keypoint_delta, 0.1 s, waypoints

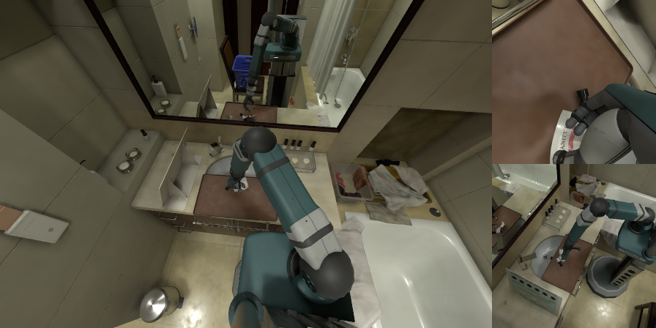R -34 896 459, 50 86 8, -85 47 23, 33, tips 15 23 124, 21 71 125, 4 71 125. Base. Head 8 55. Camera 1754, 0 82 57, 100 0 0

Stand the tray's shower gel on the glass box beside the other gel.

R525485489476519478472506509t501499500i500501500m500501500 B500500500 E500500
